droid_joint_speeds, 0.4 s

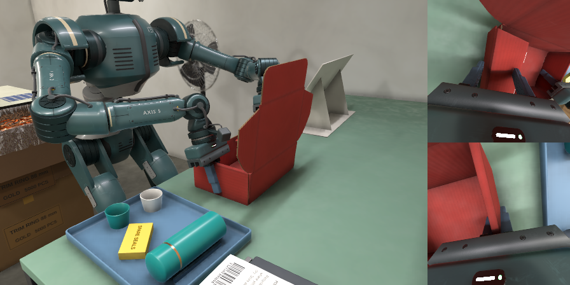R joints 64 32 -79 96 51 -80 65, 521 -121 23, 33 0 -95, -2 -100 0, 9. L joints 62 37 -64 94 70 -76 50, 536 118 85, 23 -32 -92, -3 -95 32, 63. Torso joints 332. Base. Camera 934 -671 401, -57 74 -35, 80 60 -3

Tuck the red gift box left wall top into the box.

[0.00, 0.00, 0.00, -0.01, 0.00, 0.00, 0.00, 1.00, 0.05, -0.12, -0.25, 0.03, -0.45, -0.17, 0.18, 0.63, 0.000, 0.000, 0.000, 0.000]
